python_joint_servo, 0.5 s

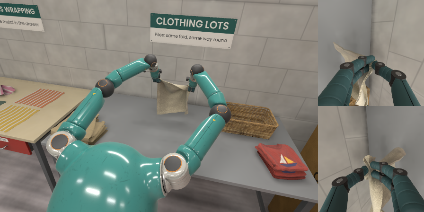R joints 131 62 -75 65 -96 70 32, 762 -229 301, 66 10 -74, -75 0 -66, 2, tips 0 -13 146, 12 6 144, -12 7 145. L joints 144 27 -85 37 -94 72 42, 763 -5 329, 67 -6 -74, 74 0 67, 0, tips 0 6 145, 12 0 145, -12 -5 147. Torso joints 362. Base. Camera -377 -259 828, 84 18 -52, 23 -97 4
right.servo_j([2.281, 1.089, -1.303, 1.126, -1.668, 1.226, 0.550])
right.gripper.move(0.002)
right.move_thumb(0.000, -0.013, 0.146)
right.move_index(0.012, 0.006, 0.144)
right.move_middle(-0.012, 0.007, 0.145)
left.servo_j([2.507, 0.479, -1.485, 0.649, -1.643, 1.256, 0.732])
left.gripper.move(0.000)
left.move_thumb(0.000, 0.006, 0.145)
left.move_index(0.012, 0.000, 0.145)
left.move_middle(-0.012, -0.005, 0.147)
torso.move(0.362)
base.move(0.000, 0.000, 0.000)

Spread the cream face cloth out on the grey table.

right.servo_j([2.281, 1.090, -1.303, 1.128, -1.669, 1.226, 0.553])
right.gripper.move(0.000)
right.move_thumb(0.000, 0.014, 0.131)
right.move_index(0.012, -0.009, 0.136)
right.move_middle(-0.012, -0.012, 0.136)
left.move_thumb(0.000, -0.021, 0.129)
left.move_index(0.012, 0.017, 0.135)
left.move_middle(-0.012, 0.017, 0.135)
